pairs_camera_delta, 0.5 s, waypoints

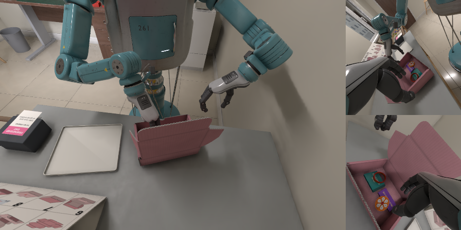R -82 37 570, -9 59 80, 55 70 -45, 48, tips 15 15 124, 21 79 126, 4 77 126. L 144 -32 550, -5 68 73, 98 -9 16, 52, tips 16 -14 124, 21 -81 126, 4 -80 125. Base. Camera 1333, 5 -63 -77

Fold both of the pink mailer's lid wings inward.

R: position x=-18 y=-20 z=-23 rotation rx=-2.3 ry=-13.4 rz=-17.5 grip=+4 thumb thumb_x=+0 thumb_y=-2 thumb_z=+0 index index_x=+0 index_y=+1 index_z=+0 middle middle_x=+0 middle_y=+3 middle_z=+0 | L: position x=+1 y=+61 z=-27 rotation rx=-8.6 ry=+5.4 rz=+6.8 grip=+1 thumb thumb_x=+0 thumb_y=+0 thumb_z=+0 index index_x=+0 index_y=+0 index_z=+0 middle middle_x=+0 middle_y=-1 middle_z=+0 | base forward=+0 left=+0 turn_left=+0.0
